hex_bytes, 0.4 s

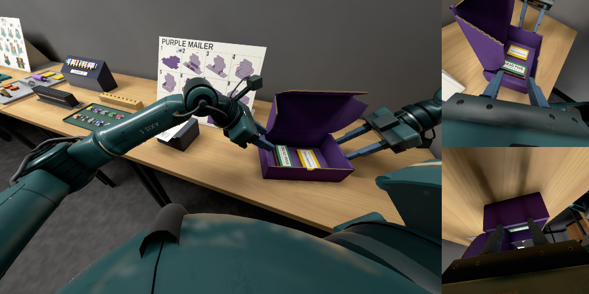R 367 318 289, -64 77 3, -6 0 -100, 50. L 120 277 285, 77 63 9, 10 3 -99, 50. Base. Head -16 48. Camera 399, 0 74 68, 100 0 0

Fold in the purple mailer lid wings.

80B77754A7F57DF806FFF6E47639786985F08F88B0803803800800800
